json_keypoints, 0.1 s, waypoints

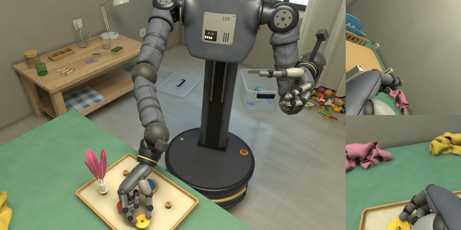R 805 -55 793, 50 44 -75, 66 -75 0, 12, tips 15 28 125, 15 65 125, 6 44 74, -10 40 66, -21 39 59. L 532 217 1086, 55 -83 4, -83 -55 6, 96, tips 15 12 123, 21 -106 124, 4 -106 125, -13 -107 122, -28 -104 102. Camera 1173 157 1446, -76 -25 -61, -31 95 -1
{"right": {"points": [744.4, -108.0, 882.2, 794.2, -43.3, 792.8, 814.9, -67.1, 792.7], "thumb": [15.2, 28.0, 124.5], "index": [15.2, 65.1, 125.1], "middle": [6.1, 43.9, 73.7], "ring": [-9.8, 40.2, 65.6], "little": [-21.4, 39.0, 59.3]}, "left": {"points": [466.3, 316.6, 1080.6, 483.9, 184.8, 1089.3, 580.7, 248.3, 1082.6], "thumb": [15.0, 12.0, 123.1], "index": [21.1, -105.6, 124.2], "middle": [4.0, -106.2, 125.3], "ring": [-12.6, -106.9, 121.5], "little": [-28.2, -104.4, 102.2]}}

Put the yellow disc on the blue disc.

{"right": {"points": [743.4, -107.7, 891.2, 797.1, -47.9, 801.5, 810.3, -63.0, 801.6], "thumb": [15.2, 36.5, 122.7], "index": [16.1, 59.2, 123.6], "middle": [6.1, 43.8, 71.0], "ring": [-9.8, 40.2, 63.0], "little": [-20.4, 38.9, 56.7]}, "left": {"points": [466.1, 316.6, 1080.8, 483.7, 184.7, 1089.4, 580.6, 248.2, 1082.8]}}
